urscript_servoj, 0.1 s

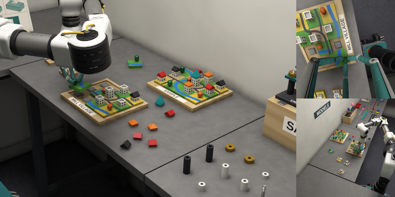R joints 103 69 -87 130 -82 96 106, 354 -227 84, -1 0 -100, -71 70 0, 14, tips 0 -14 198, 11 6 199, -12 6 198. Torso joints 280. Base. Camera -401 -1537 833, 56 67 -48, 77 -63 1
servoj([1.7915, 1.2031, -1.5271, 2.2715, -1.4320, 1.6703, 1.8579])
rq_move(235)
set_thumb([0.000, -0.014, 0.198])
set_index([0.011, 0.006, 0.199])
set_middle([-0.012, 0.006, 0.198])
set_torso([0.280])
set_base([0.000, 0.000, 0.0000])

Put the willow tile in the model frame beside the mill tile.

servoj([1.7729, 1.2893, -1.5311, 2.2729, -1.4621, 1.6625, 2.0062])
rq_move(254)
set_thumb([0.000, -0.008, 0.197])
set_index([0.003, 0.002, 0.195])
set_middle([-0.003, 0.002, 0.195])
